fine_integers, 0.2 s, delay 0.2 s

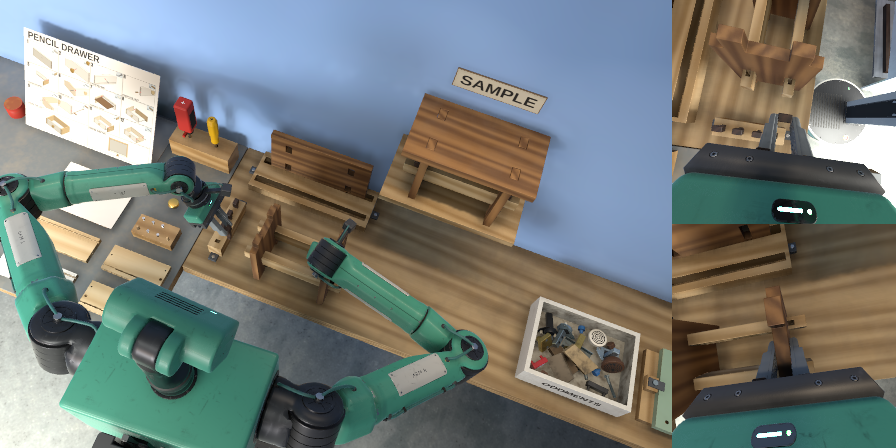R 527 -177 139, 44 -3 -90, -7 -100 -1, 18. L 508 117 158, -3 -47 -88, -100 6 0, 19. Base. Camera -134 -253 1541, 48 6 -88, 29 -95 9
52652,-17679,13894,30487,-1104,7083,1768,50757,11725,15777,18840,-19891,4722,1870,0,0,0

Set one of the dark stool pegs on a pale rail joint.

52654,-17728,13987,30522,-1128,7094,0,50194,5545,16108,18874,-19864,4787,0,-2,-19,0
